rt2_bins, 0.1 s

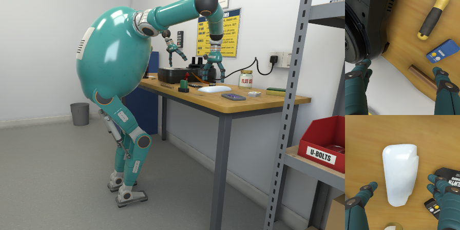R 407 -356 816, 0 0 -100, -19 98 0, 107, tips 0 -63 146, 12 61 147, -12 61 147. L 545 256 884, 37 -22 -90, -38 85 -36, 126, tips 0 75 146, 12 -74 147, -12 -74 147. Base. Camera -420 -1333 936, 49 83 -26, 87 -50 3

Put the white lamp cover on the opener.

0 128 128 128 128 128 128 33 128 128 128 128 128 128 128 128 128 128 128 128 128 128 128 0 128 128 128 128 128 128 128 128 128 128 128 128
